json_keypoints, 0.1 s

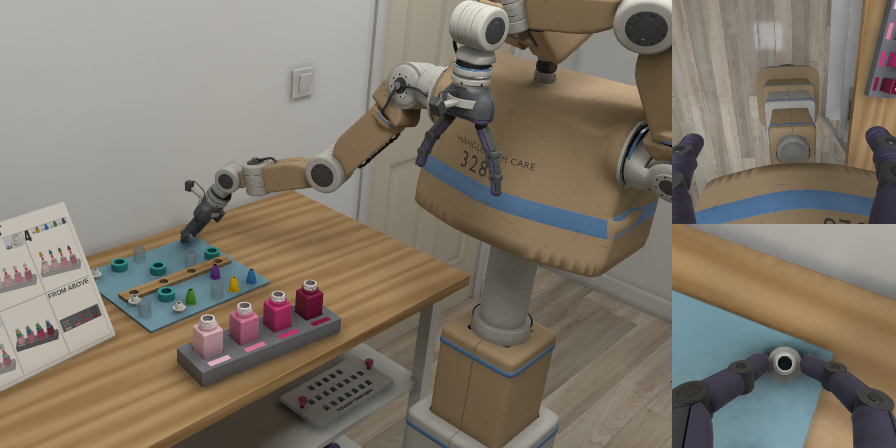R 203 -822 29, 18 -51 -84, -94 -33 -1, 23, tips 0 -19 145, 0 20 146. L 283 19 509, 0 0 -100, 0 -100 0, 126, tips 0 75 146, 0 -74 147. Base. Camera 1285 671 973, -67 -60 -44, -70 72 7
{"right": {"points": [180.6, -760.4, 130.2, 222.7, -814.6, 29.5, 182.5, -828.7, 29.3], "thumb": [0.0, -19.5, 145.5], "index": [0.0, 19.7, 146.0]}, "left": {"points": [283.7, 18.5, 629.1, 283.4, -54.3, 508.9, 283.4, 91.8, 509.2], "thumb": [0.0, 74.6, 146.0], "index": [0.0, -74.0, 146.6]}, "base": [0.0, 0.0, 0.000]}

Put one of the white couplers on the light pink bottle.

{"right": {"points": [184.3, -753.6, 143.5, 220.3, -810.4, 43.1, 193.9, -820.1, 43.1], "thumb": [0.0, -14.5, 144.5], "index": [0.0, 12.4, 143.7]}, "left": {"points": [283.6, 18.6, 629.0, 283.4, -54.2, 508.8, 283.4, 91.9, 509.2]}, "base": [0.1, 0.0, 0.000]}
